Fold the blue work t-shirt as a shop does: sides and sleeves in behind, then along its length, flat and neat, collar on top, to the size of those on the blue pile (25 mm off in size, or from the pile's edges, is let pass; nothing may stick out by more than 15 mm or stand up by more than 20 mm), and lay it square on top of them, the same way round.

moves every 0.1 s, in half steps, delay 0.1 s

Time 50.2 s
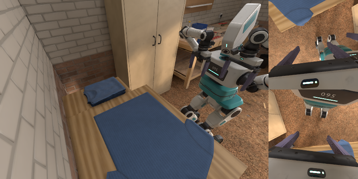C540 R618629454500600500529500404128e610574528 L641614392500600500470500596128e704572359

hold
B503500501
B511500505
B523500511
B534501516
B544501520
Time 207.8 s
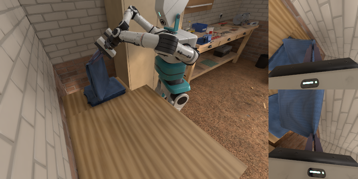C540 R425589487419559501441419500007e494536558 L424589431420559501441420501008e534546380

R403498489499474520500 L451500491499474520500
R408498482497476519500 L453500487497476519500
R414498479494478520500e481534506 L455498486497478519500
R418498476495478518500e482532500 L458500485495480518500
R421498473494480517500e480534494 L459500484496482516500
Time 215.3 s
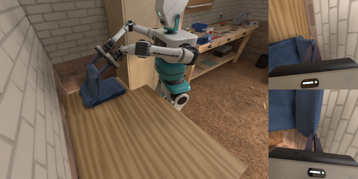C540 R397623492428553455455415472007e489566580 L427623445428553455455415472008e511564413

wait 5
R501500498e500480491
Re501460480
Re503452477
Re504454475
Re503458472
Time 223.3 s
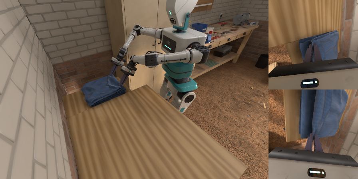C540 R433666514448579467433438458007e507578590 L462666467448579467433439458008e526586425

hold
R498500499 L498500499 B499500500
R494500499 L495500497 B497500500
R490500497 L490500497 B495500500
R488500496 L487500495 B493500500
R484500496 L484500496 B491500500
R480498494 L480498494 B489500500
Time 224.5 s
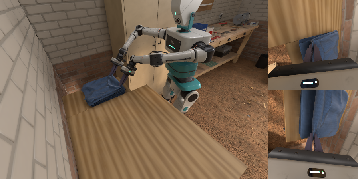C540 R433666514448579467433438458007e512578586 L462666467448579467433439458008e534587429

R471500492 L471500492 B484500500
R472500493 L471498492 B485500500
R472500493 L472498493 B485500500
R474500494 L474500494 B486500500
R476498494 L476500494 B487500500
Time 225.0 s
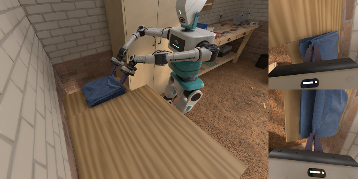C540 R433666514448579467433439458007e518580581 L462666467448579467433439458008e544589435

R478500495 L476500494 B488500500
R480502494 L480500494 B489500500
R482500495 L484500496 B491500500
R487498495 L487500495 B493500500
R492500498 L490500497 B495500500
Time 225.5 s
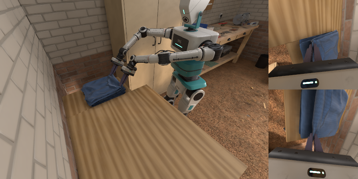C540 R433666514448579467433438458007e522582579 L463666467448579467433439458008e550591439

R496502500 B497500500
R497500501 L499500502
hold
hold
hold
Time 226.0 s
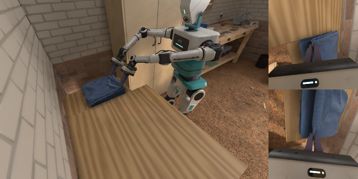C540 R433666514448579467433438458007e522582579 L463666467448579467433439458008e550591440

hold
hold
R502502501499500502500 L502500501499500502500
R504502502498500504500 L504502502497500505500
R506504505497500505500 L505504503496500507500
R508506506495500509500 L507506504495500509500
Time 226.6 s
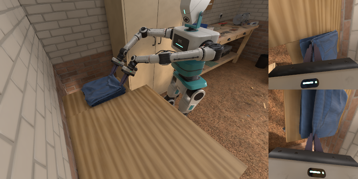C540 R434667514446577466435436459007e523582580 L463667467445577466435436459008e550591440

R508508506495500511500 L509506505493500510500
R511510505493500510500 L511508505493500510500
R513512505492500512500e515530532 L512510506492500512500e503504504
R512510504492500512500 L511510505492500512500
R511510505492500512500 L509510505492500512500
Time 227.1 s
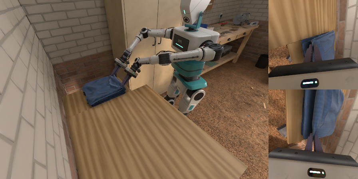C540 R436669515438569462441428464007e525585586 L466669469438569462442427464008e551592440

R509508505494500512500 L509510505494500512500
R508510506494500512500 L508510506495500511500
R506508505495500511500 L508508506493500510500
R504508505494500508500 L507508504494500508500
R504506502495500506500 L505506503496500507500e504518502
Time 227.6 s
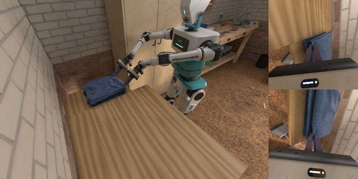C540 R439672517431559457450419469007e531598594 L468672470431558457450419469008e551596444

R504504502497500505500 L504504502497500505500e505520496
R503502504e513524509 L502504501e503516499
R501502503499500502500e511520505
Re504508502
hold
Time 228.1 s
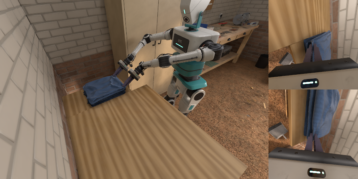C540 R439672517430556457452417470007e534603596 L468672470430556456452417470008e552599444

hold
hold
R502502501499500502522 L502500501499500502521
hold
R500500500500500500500 L502502501500500500500
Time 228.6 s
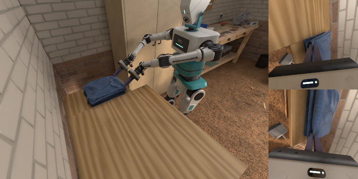C540 R439672517429556456453417471007e534604596 L468672470429556456453417471008e552599444

hold
hold
hold
R500500500
R504500502 L505504503
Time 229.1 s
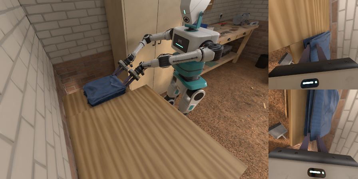C540 R439672517429556456453417470029e534604596 L468672470429555456453417471028e552599444

R509500505 L511504505
R512500508 L515502510
R515498510 L513498509
R519496512e518508518 L517498511
R522496514e522510523 L522496514
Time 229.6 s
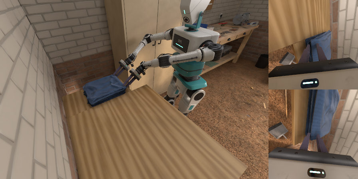C540 R443672519429556456453417471029e537604600 L472672472429556456453417470029e552598444

R528496519501500498500e525504526 L529494517501500498500
R533492519 L532492521
R529484517502500496500 L529484517502500496500
R522478514504500493500 L524476514504500493500
R515462510507500490500 L515460510505498489500
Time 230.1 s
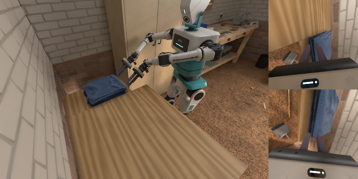C540 R450668524431559457450419469029e542602606 L480668477431559458450419469029e551595443

R512452508508500488500 L512452506506498488500
R509466505505500491500 L509468505506500492500
R504490500 L502490501
L498500499
hold
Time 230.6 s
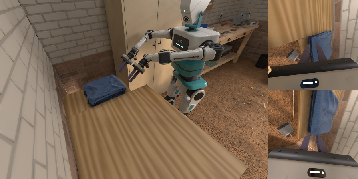C540 R452662525435564460445423466029e542596608 L481662478435564460446423466029e550590440

hold
hold
hold
L498502499
hold
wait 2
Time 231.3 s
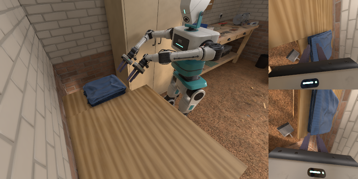C540 R452662525435564460445423466029e542596608 L481662478435564460446423466029e550590440

R498470499506500492500 L498470499505500491500
R495440497511500483500 L497440496509500482500
R487424491513500480500 L489424490513500480500
R480426486513500480500 L480426487513500480500
R475430483512498481500 L472432484512500481500
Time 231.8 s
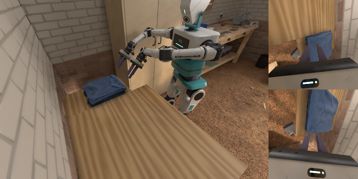C540 R450649524443574465437433461029e538589605 L480649477443574465437433461029e550583435

R470438480508500484500e461464453 L469440482509500487500
R466448478505500489500e463468450 L464448477507500490500e500486496
R461458476505500494500 L461458476505500491500e501490503
R459468475505500496500 L459466475503500495500
R459470475502500496500 L458470476501500498500
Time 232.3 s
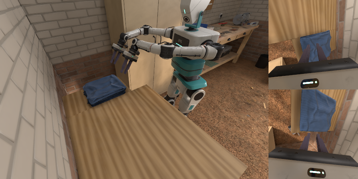C540 R441634518452583470430444456029e528580592 L470634471453583470429444456029e550576433

R462476478501502498500 L463478476501500498500
R469482482501502498500 L469482482
R483492489 L482490491
L495496497
hold
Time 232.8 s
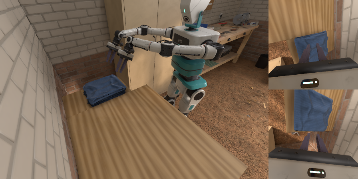C540 R433630514454584471428446456029e523578580 L463630467454584471429446456029e550574436

R500500500
R498500499 B501500500
B508500500
B522500500
B537500500
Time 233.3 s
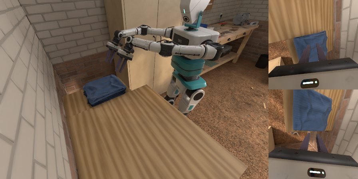C540 R432629513454584471429445456029e522578580 L461629466453584471429445456029e549574436

L493506496 B548500500
B554500499
B556500499
B552500500
B544500500
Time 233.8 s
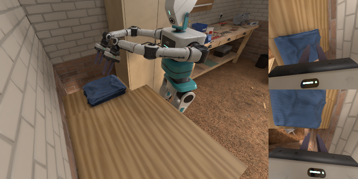C540 R401630505454584471428446456029e491578571 L431630458454584471429445456029e519574428

B532500500
B517500500
hold
hold
hold
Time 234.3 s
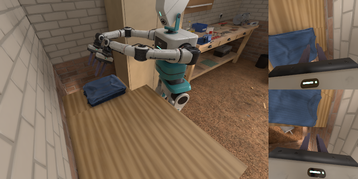C540 R393629503454584471428446456029e483578569 L423630456454584471429445456029e510574425

hold
hold
hold
hold
R495508502499498502496 L503508481499502502496
R487516503497498505491 L504516462499504502491
